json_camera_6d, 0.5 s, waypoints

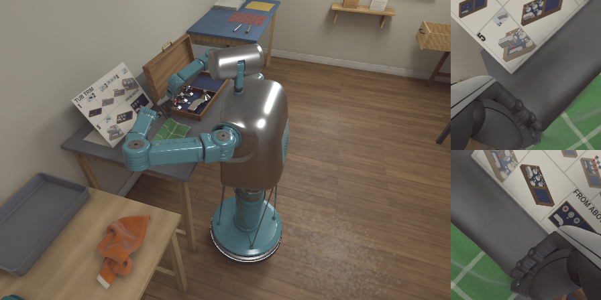R -320 -193 1532, 16 75 64, -94 -9 33, 0, tips 16 39 125, 25 50 126, 6 50 125. L -402 -21 1352, 16 75 65, 94 9 -34, 0, tips 14 -38 125, 24 -48 125, 7 -50 126. Base. Camera 1824, 1 -72 -69
{"right": {"position": [-0.320, -0.193, 1.532], "rotation": [-0.306, 0.658, -0.688, -0.938, -0.087, 0.335], "gripper": 0.000, "thumb": [0.016, 0.039, 0.125], "index": [0.025, 0.050, 0.126], "middle": [0.006, 0.050, 0.125]}, "left": {"position": [-0.402, -0.021, 1.352], "rotation": [0.312, -0.659, 0.684, 0.936, 0.091, -0.340], "gripper": 0.000, "thumb": [0.014, -0.038, 0.125], "index": [0.024, -0.048, 0.125], "middle": [0.007, -0.050, 0.126]}, "base": [0.000, 0.000, 0.000]}

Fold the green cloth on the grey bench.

{"right": {"position": [-0.386, -0.179, 1.575], "rotation": [-0.306, 0.656, -0.690, -0.944, -0.114, 0.310], "gripper": 0.000, "thumb": [0.016, 0.053, 0.119], "index": [0.022, 0.043, 0.123], "middle": [0.005, 0.045, 0.122]}, "left": {"position": [-0.466, -0.007, 1.396], "rotation": [0.313, -0.660, 0.683, 0.940, 0.114, -0.320], "gripper": 0.000, "thumb": [0.017, -0.054, 0.119], "index": [0.022, -0.042, 0.123], "middle": [0.006, -0.044, 0.122]}, "base": [0.000, 0.000, 0.000]}
